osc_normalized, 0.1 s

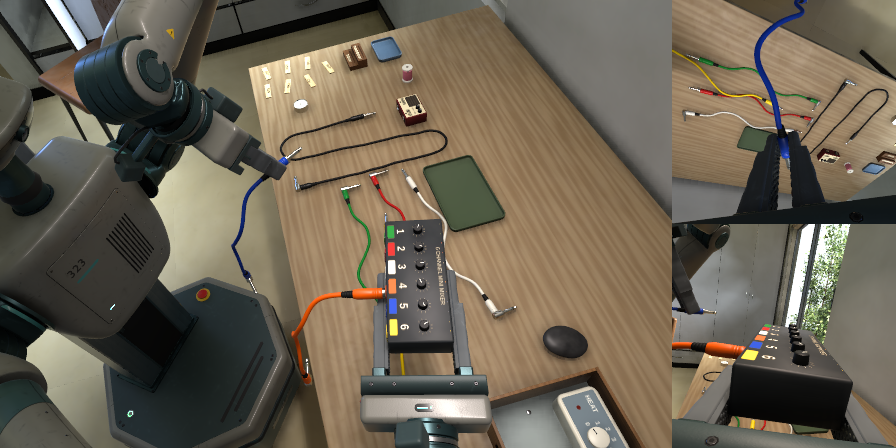R 695 38 1079, -34 94 0, 94 34 2, 70. L 446 142 1107, 16 43 -89, -93 37 1, 11. Camera 777 -232 1601, -33 50 -80, 91 38 -14

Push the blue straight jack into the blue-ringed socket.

[0.001, -0.002, -0.001, 0.000, 0.000, 0.000, 0.06, 0.072, -0.099, 0.056, -0.006, 0.006, -0.110, 0.99]
